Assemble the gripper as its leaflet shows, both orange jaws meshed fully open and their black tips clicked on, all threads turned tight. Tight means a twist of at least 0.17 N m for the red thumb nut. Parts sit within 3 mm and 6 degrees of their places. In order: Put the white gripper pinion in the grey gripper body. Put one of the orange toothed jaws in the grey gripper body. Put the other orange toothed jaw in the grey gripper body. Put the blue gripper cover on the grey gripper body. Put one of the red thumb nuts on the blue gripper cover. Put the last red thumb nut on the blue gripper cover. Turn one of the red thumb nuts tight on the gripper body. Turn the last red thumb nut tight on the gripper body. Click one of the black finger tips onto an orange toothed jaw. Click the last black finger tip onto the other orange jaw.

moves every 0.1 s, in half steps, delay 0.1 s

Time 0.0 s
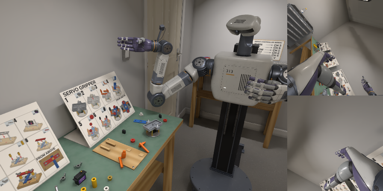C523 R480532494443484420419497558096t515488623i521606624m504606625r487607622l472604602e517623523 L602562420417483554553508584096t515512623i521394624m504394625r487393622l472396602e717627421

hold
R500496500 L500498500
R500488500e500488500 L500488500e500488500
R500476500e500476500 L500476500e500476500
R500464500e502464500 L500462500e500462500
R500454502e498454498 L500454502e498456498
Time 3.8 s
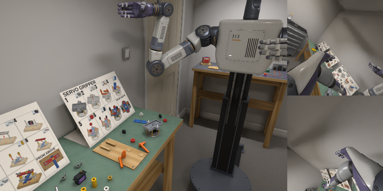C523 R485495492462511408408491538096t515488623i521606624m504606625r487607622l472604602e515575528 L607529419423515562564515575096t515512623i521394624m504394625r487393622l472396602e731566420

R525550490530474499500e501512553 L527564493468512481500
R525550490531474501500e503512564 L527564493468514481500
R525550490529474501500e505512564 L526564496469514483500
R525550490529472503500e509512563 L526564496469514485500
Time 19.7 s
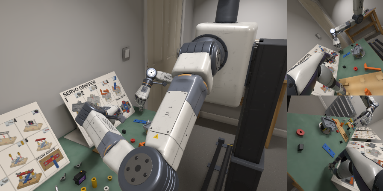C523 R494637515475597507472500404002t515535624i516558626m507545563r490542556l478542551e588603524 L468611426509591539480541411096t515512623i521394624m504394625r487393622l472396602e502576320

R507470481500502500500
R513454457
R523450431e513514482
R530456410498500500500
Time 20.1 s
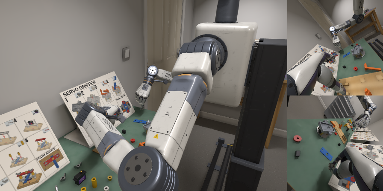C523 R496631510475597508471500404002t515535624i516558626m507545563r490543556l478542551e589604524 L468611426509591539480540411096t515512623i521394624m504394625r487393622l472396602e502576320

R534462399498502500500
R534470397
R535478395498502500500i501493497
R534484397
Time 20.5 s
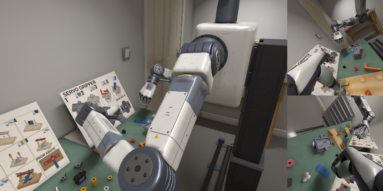C523 R502624490475597507470499405000t515540623i517551624m507545563r490543556l478542551e592607518 L468611426509591540480541411096t515512623i521394624m504394625r487393622l472396602e502576320

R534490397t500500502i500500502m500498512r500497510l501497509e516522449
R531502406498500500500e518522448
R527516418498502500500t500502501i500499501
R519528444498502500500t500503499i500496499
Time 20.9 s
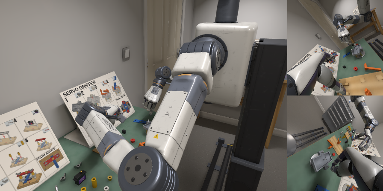C523 R509623471475596507469498405000t515539625i517552626m507543573r490540565l479538559e595611509 L468611426509591540480541411096t515512623i521394624m504394625r487393622l472396602e502576320

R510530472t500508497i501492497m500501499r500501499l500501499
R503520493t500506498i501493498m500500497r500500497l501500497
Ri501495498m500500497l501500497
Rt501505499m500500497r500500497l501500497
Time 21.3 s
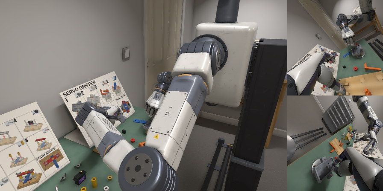C523 R510627465475597506469498405000t515540624i517551626m507543572r490540564l479539558e599613505 L468611426509591539480541411096t515512623i521394624m504394625r487393622l472396602e502576320

Rm500500497l500501498
R503500504499508496500t501502499i501498499m500500498
R504502510497522492500t500493500i499508501m500500501r500500502l500500501
R507502517494534489500t500483500i498518501m500500504l500500503
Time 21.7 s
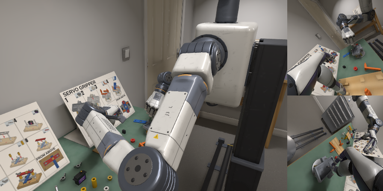C523 R511627466476597507465498406000t515540624i517552625m507543569r490540561l479540556e599613505 L468611426509591539480541411096t515512623i521394624m504394625r487393622l472396602e502576320

R510502525494538487500t500480500i498521500m500500505r500499503l500500504
R513502530493538485500t500486500m500500502r500500502l500500502
R516502538492538487500m500500501r500500502l500500501
R519500541492538487500i500502500e530502485
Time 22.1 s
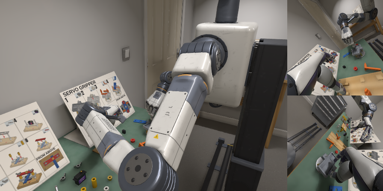C523 R513628471487599507443498418022t515521624i515573626m507543574r490540565l478539559e603614502 L468611426509591540480541411096t515512623i521394624m504394625r487393622l472396602e502576320

R519500543492538487500e532500483
R519500543490538489500e530500483
R522500545490538489500
R522500545490538489500
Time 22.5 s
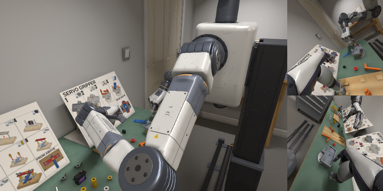C523 R517628479496600502423498436024t515520625i515574626m507543574r490540566l478539559e609614499 L468611426509591540480541411096t515512623i521394624m504394625r487393622l472396602e502576320

R520500545488538490500
R520502545487538492500
R522500545487538494500
R522502545489538494500
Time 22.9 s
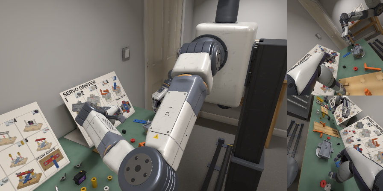C523 R522628488501600493409499458024t515520625i515574626m507543574r490540566l478539559e615613496 L468611426509591540480541411096t515512623i521394624m504394625r487393622l472396602e502576320

R521506543487538494500e528498473
R521510543487538494500e525498467
R521512539487538496500
R518516534488538498500
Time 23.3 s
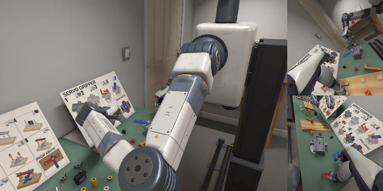C523 R526629496502599484402499483024t515520625i515574626m507543574r490540566l478539559e620613491 L468611426509591540480541411096t515512623i521394624m504394625r487393622l472396602e502576320

R514522526486538498500
R509526519488534500500
R506532511490528500500e525492480
R503528506494520499500e526490498
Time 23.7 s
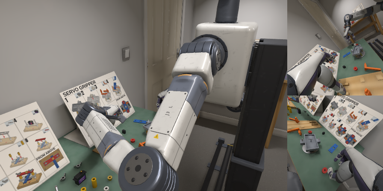C523 R528633500498597475400500507024t515520625i515574626m507543574r490540566l478539559e625612484 L468611426509591540480541411096t515512623i521394624m504394625r487393622l472396602e502576320

hold
R500504500
hold
R500500500500500500500
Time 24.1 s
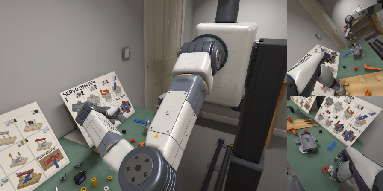C523 R529636501497596473401500514024t515520625i515574626m507543574r490540566l478539559e628611483 L468611426509591539480540411096t515512623i521394624m504394625r487393622l472396602e502576320

R500502500498500500500
R498508502484498503500
R499516504472496505500
R499524508464496506500
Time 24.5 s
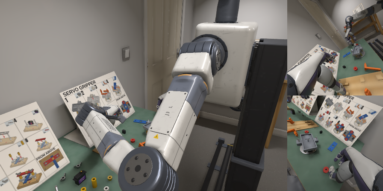C523 R529637501496594467401500513024t515520625i515574626m507543574r490540566l478539559e628611484 L468611426509591540480541411096t515512623i521394624m504394625r487393622l472396602e502576320

R499526508462496504500
R499528508462496504500
R499528506466496504500
R501530504478498504500
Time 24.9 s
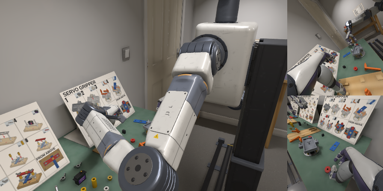C523 R528642501494583444401500510024t515520625i515574626m507543574r490540566l478539559e627611488 L468611426509591539480540411096t515512623i521394624m504394625r487393622l472396602e502576320

R500528500490500502500
R500518498
R500508498
hold
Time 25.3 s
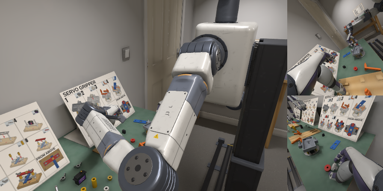C523 R528646501493578438400499510024t515520625i515574626m507543574r490540566l478539559e625611488 L468611426509591539480540411096t515512623i521394624m504394625r487393622l472396602e502576320

Rt500506500i500494500
hold
Rt500506500i500494500
Rt500505500i500494500
Rt500505500i500494500
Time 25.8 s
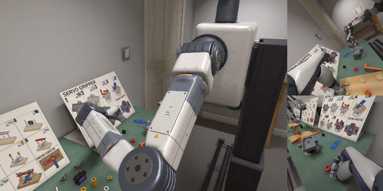C523 R528646501493579439400499510015t515525625i515568626m507543574r490540566l478539559e625611488 L468611426509591539480540411096t515512623i521394624m504394625r487393622l472396602e502576320

Rt500505500i500493500
Rt500504499i500495499
Rt500508498i501491497m500500498r500501498l501500498
Rt501512496i502488495m500500497r500500497
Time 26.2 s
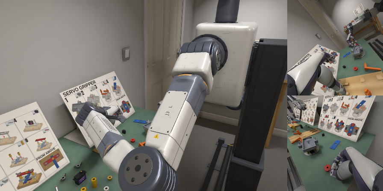C523 R528646501493579439400499510011t515528625i515565627m507543574r490540566l478539559e625611488 L468611426509591539480541411096t515512623i521394624m504394625r487393622l472396602e502576320

Ri502489496m500500497r500500497l501500497
Rm500500497r500500497
R500496500t501511497m500500497r500500497l501500498
R500490500m500500497r500500497l500500498
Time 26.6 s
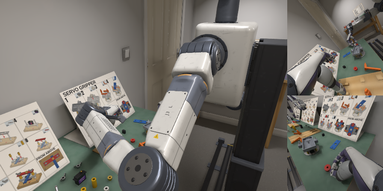C523 R528647501494579439400499510010t515528624i515564625m507544571r490540562l479539556e625611488 L468611426509591539480541411096t515512623i521394624m504394625r487393622l472396602e502576320

R500482502
R500474500m500500497r500501497l500500498
R500464500e498502502
R500458500m500500497r500501498l500501498
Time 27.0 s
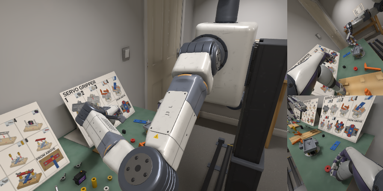C523 R528643501494579439400500510010t515528624i515564625m507544567r490540559l479539554e626611489 L468611426509591539480541411096t515512623i521394624m504394625r487393622l472396602e502576320

R500470500
Rm500501498r500501498l500501498
hold
hold
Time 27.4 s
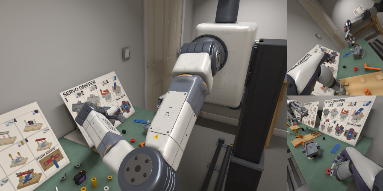C523 R528638501494579439400499510010t515528624i515564625m507544564r490541557l478540552e626611490 L468611426509591540480541411096t515512623i521394624m504394625r487393622l472396602e502576320

R498492498510498498500m500501499r499502499l500501499
R496484499522494498500
R491478497530492499500
R488480500532490499500
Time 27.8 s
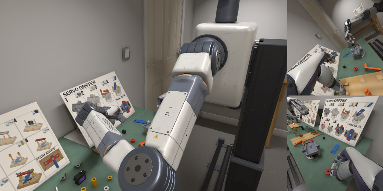C523 R528636501495583444400500508011t515528624i515564625m507545563r490543555l478542551e626611491 L468611426509591539480540411096t515512623i521394624m504394625r487393622l472396602e502576320

R482484501532490499500
R478488502532490499500
R472490503535490500500
R470492505535490500500
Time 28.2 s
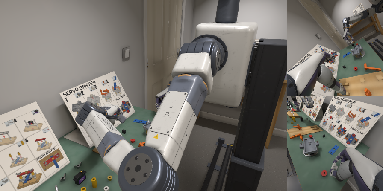C523 R525634502499593463400500502011t515528624i515564625m507545563r490543555l478542550e624611495 L468611426509591539480540411096t515512623i521394624m504394625r487393622l472396602e502576320

R468496505535490500500
R468500505535490502500
R466502504535490502500e472506503
R468506503535492502500
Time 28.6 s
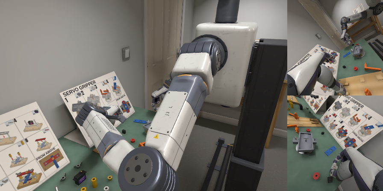C523 R519633504500599486400500494011t515528624i515564625m507545563r490543555l478542550e618612498 L468611426509591539480540411096t515512623i521394624m504394625r487393622l472396602e502576320

R468506503535492504500
R470508505535490504500
R470510505535490504500
R472512505536490506500
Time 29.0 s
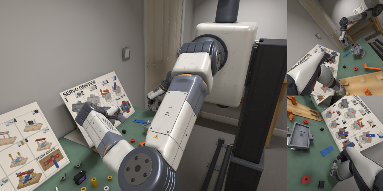C523 R513634506499599510401500488011t515528624i515564625m507545563r490543555l478542550e614613498 L468611426509591539480540411096t515512623i521394624m504394625r487393622l472396602e502576320

R474514502536490506500
R476516502536490506500
R476516502536492508500
R480516501536492508500
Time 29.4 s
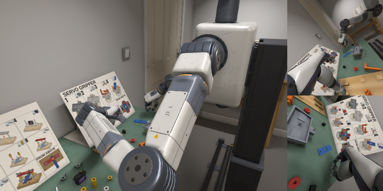C523 R507637508494594533402500482011t515528624i515564625m507545563r490543555l478542550e612613498 L468611426509591539480540411096t515512623i521394624m504394625r487393622l472396602e502576320

R484518501536490508500
R486518500536490508500
R488520500536490510500
R492520499536490510500
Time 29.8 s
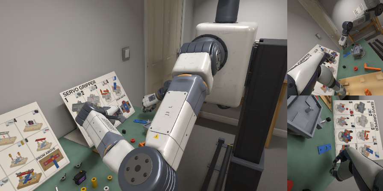C523 R503640509486583555403500475011t515528624i515564625m507545563r490543555l478542550e613614496 L468611426509591539480540411096t515512623i521394624m504394625r487393622l472396602e502576320

R496520499537490512500
R498520498535490512500
R500524498528492510500
R500524498517496505500
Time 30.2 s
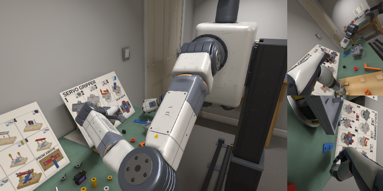C523 R502643509477566572405500469011t515528624i515564625m507545563r490543555l478542550e617614492 L468611426509591539480541411096t515512623i521394624m504394625r487393622l472396602e502576320

R500516498509498503500
hold
hold
R500500500
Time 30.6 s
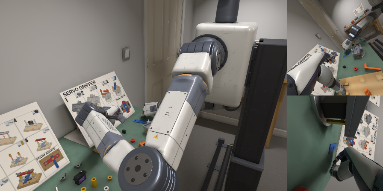C523 R501646509473559576406500467011t515528624i515564625m507545563r490543555l478542550e618614489 L468611426509591539480541411096t515512623i521394624m504394625r487393622l472396602e502576320

hold
R500504500
R500508500
R500510500
R500510500
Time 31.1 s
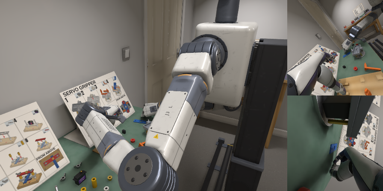C523 R501647509473559576406500467011t515528624i515564625m507545563r490543555l478542550e618614489 L468611426509591539480541411096t515512623i521394624m504394625r487393622l472396602e502576320

R500508500
hold
R500502500t501506499i501495499
Rt500501500i500499500
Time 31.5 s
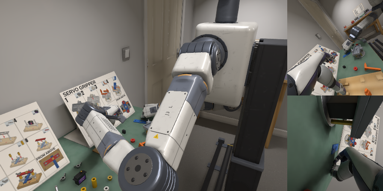C523 R501648509473559576406500467011t515528624i515564625m507545563r490543555l478542550e618614488 L468611426509591539480541411096t515512623i521394624m504394625r487393622l472396602e502576320

Rt500498500i500502500
Rt500496500i500504500
Rt500494500i500506500m500499503r500499502l500499501
Ri500506500m500499506r501496504l501498505
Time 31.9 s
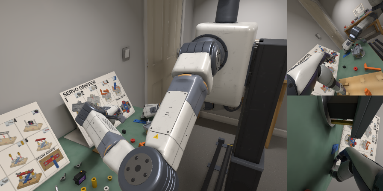C523 R501648509473559576406500467016t515525624i515568625m507545563r490543555l478542550e618614488 L468611426509591539480541411096t515512623i521394624m504394625r487393622l472396602e502576320

Rm499500506r500499505l501499504
Ri500501500m499500506r500499503l501498504
R500496500m500499505r500501505l500499504
R500490500m500500502l500499504
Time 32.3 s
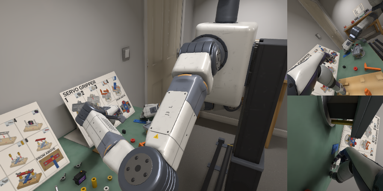C523 R501648509473559576406500467022t515521624i515572625m506544571r490541561l478539555e618614488 L468611426509591539480541411096t515512623i521394624m504394625r487393622l472396602e502576320

R500480500498500500500m500500502l500501503
R500468500496498499500m500500502r500500502l501500502
R500464502487496496500
R499470504476494492500r500499501
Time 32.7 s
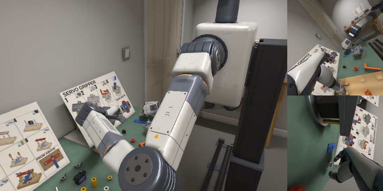C523 R502644509473561575406500466022t515521624i515572625m506544574r490541565l479539559e618613490 L468611426509591540480541411096t515512623i521394624m504394625r487393622l472396602e502576320

R499476506469490487500t500503500i500498500r500499501
R499480506467488485500t500507499i500493499m500500499r500500499l500500499
R499482504469488487500t500502500i500498500m499500500r500500501l500501500
R499484504469490487500t500505499i500494499m500500499r500500499l500500499
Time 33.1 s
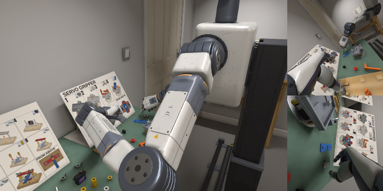C523 R501640510474576559408500460016t515525624i515568625m506544574r490541565l479539559e616611502 L468611426509591539480540411096t515512623i521394624m504394625r487393622l472396602e502576320

R499484504469490485500t500501500i500499500m500500501r500500501l500500501
R499484504469490485500t500505499i500494499m500500499r500500499l500500499
R499486504471490487500t500500501i500499500m500500501r500500501l501500500
R499486506473490486500t500498501i499502501
